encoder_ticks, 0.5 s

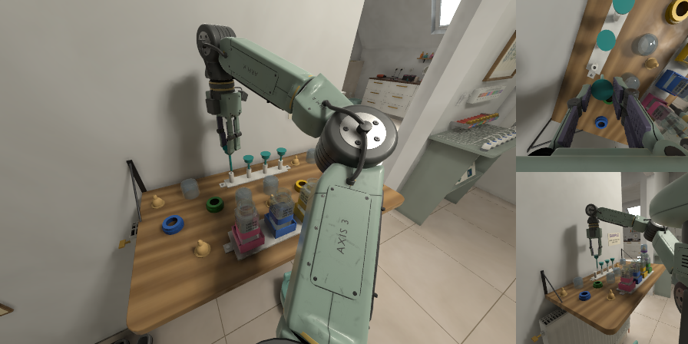R joints 15 124 -78 73 -60 109 90, 679 254 176, 1 0 -100, -39 -92 0, 36. Torso joints 618. Base. Camera 240 26 405, 79 24 -57, 29 -96 0
2215,3459,1162,2874,1368,3292,3071,36,618,0,0,2048

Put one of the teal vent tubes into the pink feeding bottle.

2432,3454,1405,3111,1478,3337,3213,33,619,0,0,2048
